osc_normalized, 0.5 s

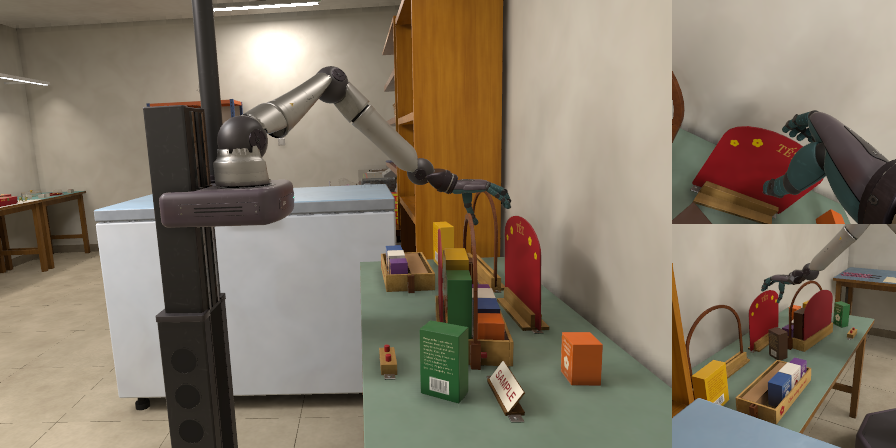R 692 301 292, 48 2 -88, 88 -3 48, 82, tips 15 -2 124, 21 95 125, 4 95 125, -12 96 122, -28 96 106. Base. Camera 375 -1128 523, -9 98 -17, 100 8 -5

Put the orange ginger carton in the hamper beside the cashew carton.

[0.354, -0.639, 0.008, -0.043, -0.038, -0.004, -0.71, 0.000, 0.000, 0.000, 0.000, 0.000, 0.000, 0.000, 0.000, 0.000, 0.000, 0.000, 0.000, 0.000, 0.000, 0.000, 0.000, 0.000, 0.000]
